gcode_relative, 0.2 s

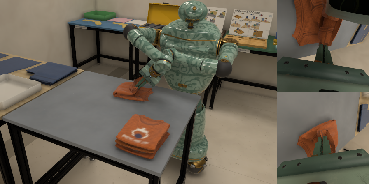R 538 -160 90, 5 -65 -76, 6 -75 65, 4. L 418 -169 92, 6 -65 -76, 6 -75 65, 2. Base. Camera 1673 345 686, -81 -36 -45, -42 91 3

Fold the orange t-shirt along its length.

T1 G91 G1 X-1.1 Y2.7 Z-6.6 A-2.5 B-0.3 C0.0 S0.0
T2 G91 G1 X-1.1 Y2.6 Z-7.0 A-2.8 B0.0 C0.0 S0.0
